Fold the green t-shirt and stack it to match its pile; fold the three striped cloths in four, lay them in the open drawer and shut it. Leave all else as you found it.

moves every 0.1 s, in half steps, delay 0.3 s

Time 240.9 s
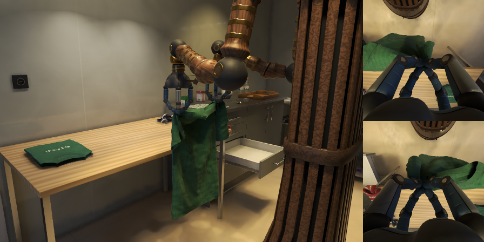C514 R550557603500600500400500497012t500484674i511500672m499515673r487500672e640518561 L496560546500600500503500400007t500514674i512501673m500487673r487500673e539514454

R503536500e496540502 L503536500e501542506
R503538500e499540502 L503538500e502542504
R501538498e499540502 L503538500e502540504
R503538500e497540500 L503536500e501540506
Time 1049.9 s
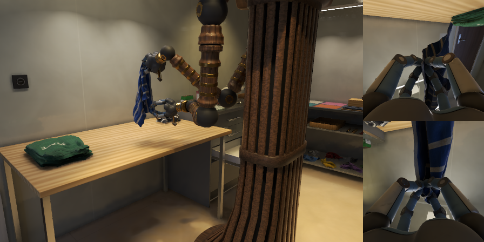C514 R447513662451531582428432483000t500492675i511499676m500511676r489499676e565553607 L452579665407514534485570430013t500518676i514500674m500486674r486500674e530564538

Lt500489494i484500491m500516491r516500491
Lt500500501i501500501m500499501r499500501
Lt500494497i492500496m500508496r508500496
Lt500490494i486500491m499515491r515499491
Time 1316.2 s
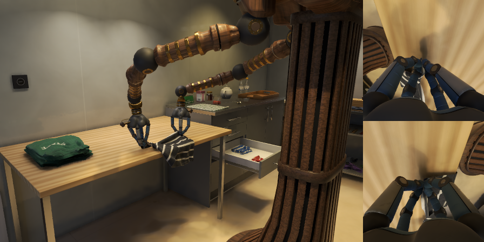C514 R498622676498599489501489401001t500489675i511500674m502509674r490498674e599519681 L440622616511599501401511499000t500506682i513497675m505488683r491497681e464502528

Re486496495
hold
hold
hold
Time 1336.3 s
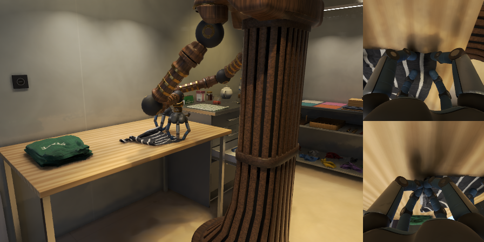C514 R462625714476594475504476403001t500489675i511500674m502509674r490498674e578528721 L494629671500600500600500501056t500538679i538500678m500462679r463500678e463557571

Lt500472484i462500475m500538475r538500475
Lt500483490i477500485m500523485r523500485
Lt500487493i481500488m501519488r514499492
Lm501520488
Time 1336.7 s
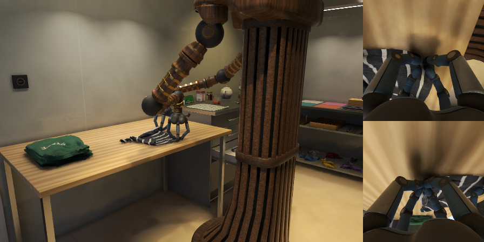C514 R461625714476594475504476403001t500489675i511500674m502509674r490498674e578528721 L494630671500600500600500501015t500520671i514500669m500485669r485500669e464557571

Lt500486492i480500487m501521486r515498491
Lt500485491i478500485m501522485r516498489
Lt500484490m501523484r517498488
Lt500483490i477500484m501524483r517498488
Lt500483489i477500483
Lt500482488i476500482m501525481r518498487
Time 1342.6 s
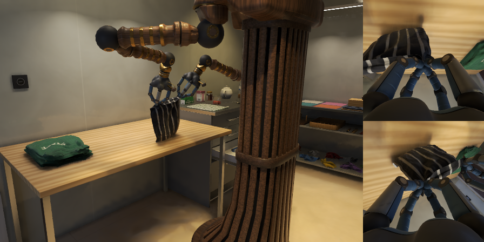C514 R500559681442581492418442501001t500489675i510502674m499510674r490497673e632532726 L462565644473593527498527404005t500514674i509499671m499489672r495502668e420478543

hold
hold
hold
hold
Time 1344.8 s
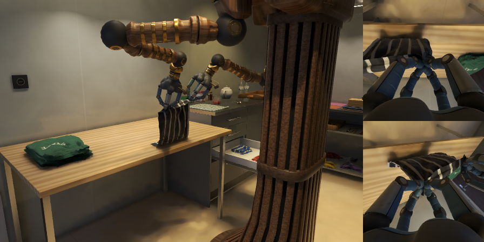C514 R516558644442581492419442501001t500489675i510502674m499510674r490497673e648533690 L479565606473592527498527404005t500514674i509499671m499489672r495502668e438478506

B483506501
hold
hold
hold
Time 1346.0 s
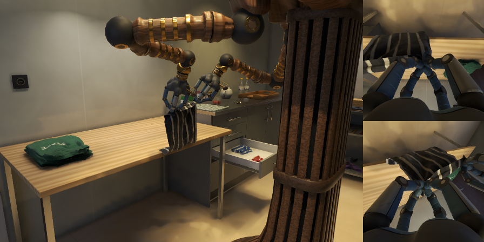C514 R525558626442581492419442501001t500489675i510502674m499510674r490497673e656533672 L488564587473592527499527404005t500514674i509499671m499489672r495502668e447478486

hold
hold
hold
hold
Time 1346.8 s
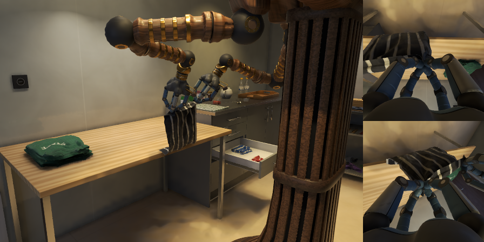C514 R525559626442581492419442501001t500489675i510502674m499510674r490497673e656533672 L487565588473592527499527404005t500514674i509499671m499489672r495502668e447478486

hold
hold
hold
R501516498 L501514498
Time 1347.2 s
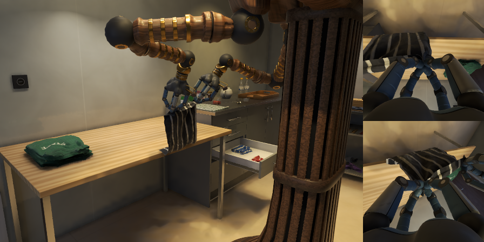C514 R524559626442581492419442501001t500489675i510502674m499510674r490497673e656533672 L487565588473593527499527404005t500514674i509499671m499489672r495502668e447478486

R501598498 L501598498e505566506
R501688498e551574435 L501688498e516624512
R501700498e546570435 L504702498e524630512
R504640498 L505640496e520588507
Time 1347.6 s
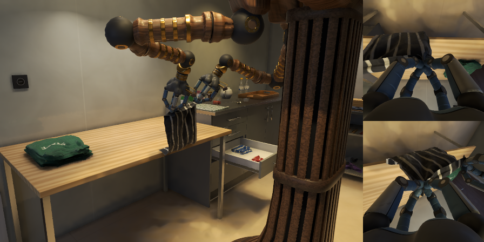C514 R524560626442581492419442501001t500489675i510502674m499510674r490497673e657533671 L487566588473592527499527404005t500514674i509499671m499489672r495502668e447479486

R505536496 L503536495e506522502
R504394498 L502394497e485436494
R504294498 L501294498e474372491
R505314496 L504312498e482382494
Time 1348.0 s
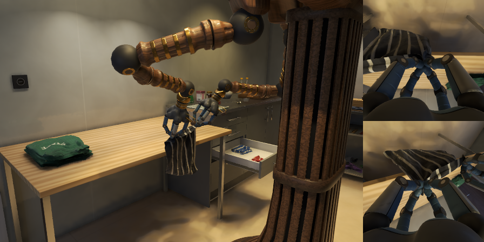C514 R524597626442581491419442501001t500489675i510502674m499510674r490497673e666547659 L487603588473593526499527404005t500514674i509499671m499489672r495502668e451503489

R501388496 L504388498e493426500
R497516498 L500518500e501510506
R497646500 L499648502e512598511
R500706500 L500706500e522634513
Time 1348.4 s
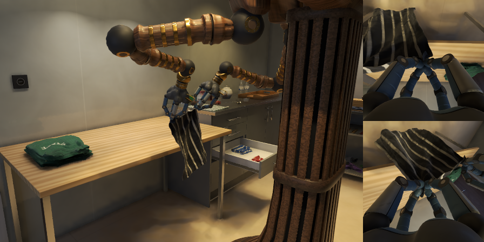C514 R525566626442581492419442501001t500489675i510502674m499510674r490497673e659536669 L487572587473592527499528404005t500514674i509499672m499489672r496502668e447483486

R504660498 L505662496e521602508
R505576496 L506578495
R505436496 L505436496e491464496
R504316498 L502314497e476386493
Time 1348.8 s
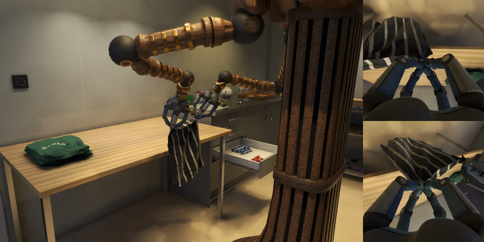C514 R524588626442581491418442501001t500489675i510502674m499510674r490497673e664545661 L487594588473593526499527404005t500514674i509499672m499489672r496502668e449497488

R504298498 L502296497e479370495
R501362496 L504364498e490410500
R500428497 L502430501
R498470499 L500472500
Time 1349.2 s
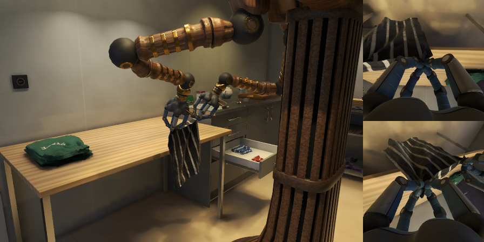C514 R524585626442581492419442501001t500489675i510502674m499510674r490497673e663542664 L487591588473592527499528404005t500514674i509499672m499489672r496502668e448491487

L501492498
hold
hold
hold
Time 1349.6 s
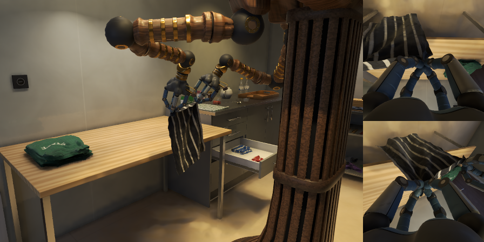C514 R525559626442581492418442501001t500489675i510502674m499510674r490497673e656534671 L487565588473593527499527404005t500514674i509499672m499489672r496502668e447478486

hold
hold
R501500498
hold
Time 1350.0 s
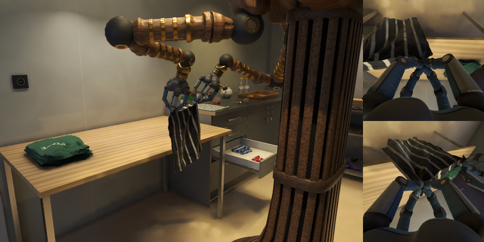C514 R525559626442581492419442501001t500489675i510502674m499510674r490497673e656534671 L487565587473592527499527404005t500514674i509499672m499489672r496502668e447478486

hold
hold
hold
hold
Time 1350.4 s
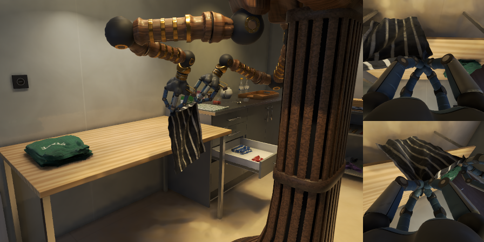C514 R524559626442581492419442501001t500489675i510502674m499510674r490497673e656534671 L487565588473593527499527404005t500514674i509499672m499489672r496502668e447478486

hold
hold
hold
hold
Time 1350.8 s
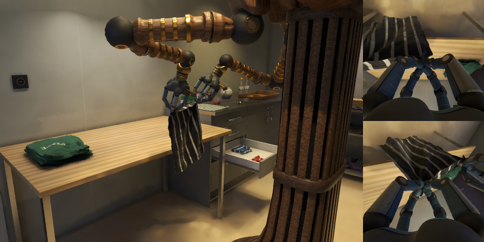C514 R524559626442581492419442501001t500489675i510502674m499510674r490497673e656534671 L487565588473592527499527404005t500514674i509499672m499489672r496502668e447478486

hold
hold
hold
hold
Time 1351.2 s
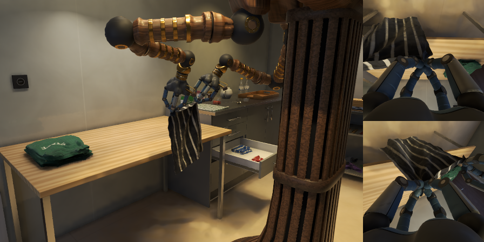C514 R524559626442581492419442501001t500489675i510502674m499510674r490497673e656534671 L487565588473592527499527404005t500514674i509499672m499489672r496502668e447478486

hold
hold
hold
hold
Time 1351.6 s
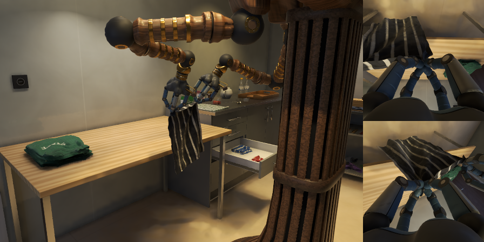C514 R524559626442581492419442501001t500489675i510502674m499510674r490497673e656534671 L487565588473592527499527404005t500514674i509499672m499489672r496502668e447478486

hold
hold
hold
hold
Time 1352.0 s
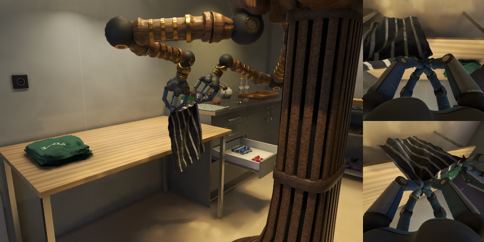C514 R524559626442581492419442501001t500489675i510502674m499510674r490497673e656534671 L487565588473592527499527404005t500514674i509499672m499489672r496502668e447478486

hold
hold
hold
hold
hold
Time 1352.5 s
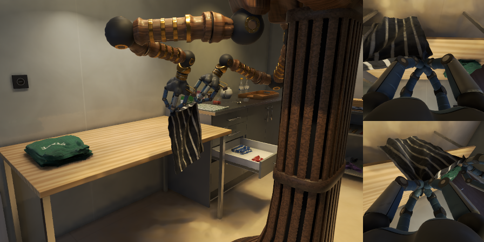C514 R524559626442581492419442501001t500489675i510502674m499510674r490497673e656534671 L487565588473592527499527404005t500514674i509499672m499489672r496502668e447478486

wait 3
R487518511498500499500 L489518512498500499500
R475538524496500495500 L478538524495500497500
R470546528496500495500 L473544528495502494500
R470544528495498497500e484500501 L473544528496502495500e501516520
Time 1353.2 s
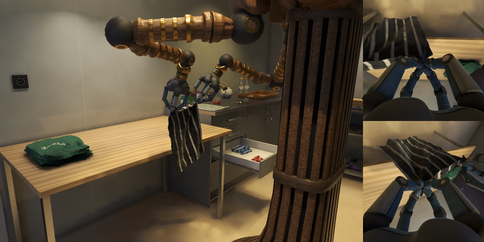C514 R524559626442581492419442501001t500489675i510502674m499510674r490497673e656534671 L487565588473592527499527404005t500514674i509499672m499489672r496502668e447478486

R473544528496498495500 L474542526495500497500
R473542528496500495500 L474540526495500497500
R471542526495500497500 L474542526496502495500
R470542528497500498500 L474542526496502495500
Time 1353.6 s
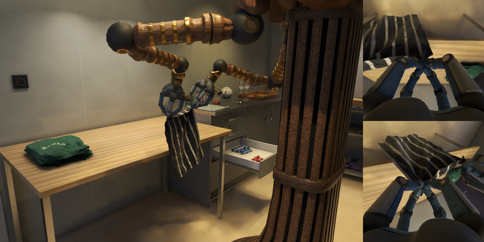C514 R518569632445583488416445502001t500489675i510502674m499510674r490497673e653535671 L481574594476594523499524403005t500514674i509499672m499489672r496502668e447482490

R472542529498500496500 L473540528495500497500
R471542531496498495500 L473540528495500497500
R471542531496498495500 L473538528496500495500e505516528
R469542530495500497500 L473538528496500495500e505516531
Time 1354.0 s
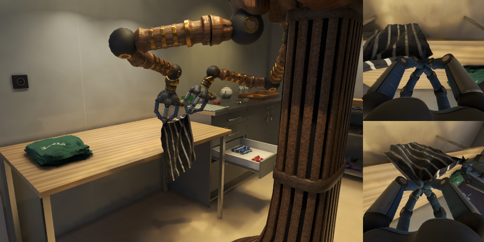C514 R511579638448584485415448503001t500489675i510502674m499510674r490497673e648536670 L475584600480596519499520402005t500514674i509499672m499489672r496502668e448487495

R469542530495500497500 L473538525498500496500e506520529
R472542529498500496500 L473540525498500496500
R471540531498500496500 L471538526495500497500
R469540530496500495500e456494500 L473538528495500497500
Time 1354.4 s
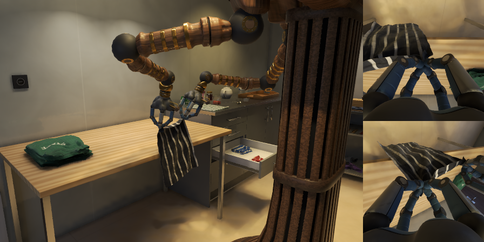C514 R504589645452586481412452503001t500489675i510502674m499510674r490497673e641536670 L469594606484598515500516401005t500514674i509499672m499489672r496502668e449491502

R469534530497498498500e454490502 L473530528498500496500
R471526531497498498500 L473522528498500496500
R472524529498500496500 L473518528497500498500
R471522531498500496500 L474518526497500498500
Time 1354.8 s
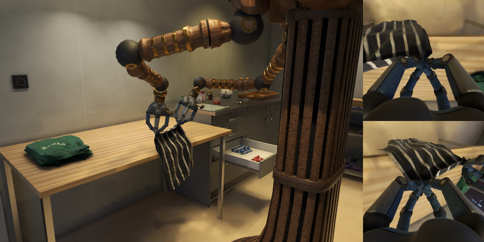C514 R497599652456587478411456504001t500489675i510502674m499510674r490497673e633536670 L462603612487599512501512401005t500514674i509499672m499489672r496502668e450496508

R471522531497500498500 L471520526497500498500
R472522529497500498500 L474518526498500496500e514514542
R484512516 L487510515
L496500502500500500500
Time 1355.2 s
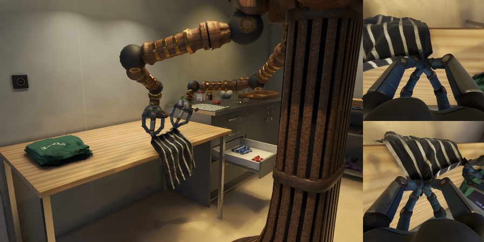C514 R490605659459587475409458504001t500489675i510502674m499510674r490497673e623534669 L456608619491599509501509400005t500514674i509499672m499489672r496502668e453500515

R504496498
L502496497
R501500498
R500500500
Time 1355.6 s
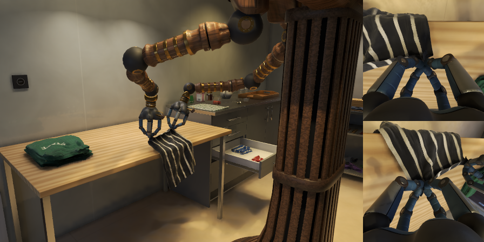C514 R486608663460587473409460504001t500489675i510502674m499510674r490497673e617534668 L452611622493599507501507400005t500514674i509499672m499489672r496502668e454501520

hold
B502500500
B507500500
B514500500
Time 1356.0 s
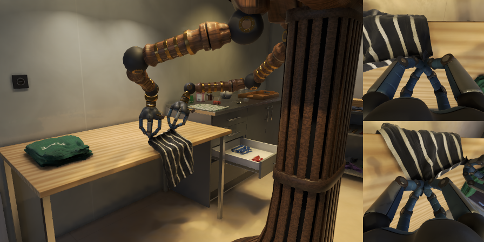C514 R486608663460587473409459504001t500489675i510502674m499510674r490497673e617534668 L452611622493599507501508400005t500514674i509499672m499489672r496502668e454501520

B520500500
B525500499
B529500499
B533500499
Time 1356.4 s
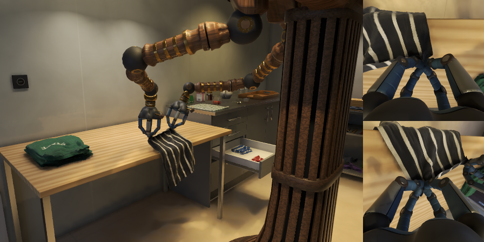C514 R485608664459587473409459504001t500489675i510502674m499510674r490497673e615534671 L451611623492599508501508400005t500514674i509499672m499489672r496502668e452501522

B535500499
B537500499
B539500499
B541500499
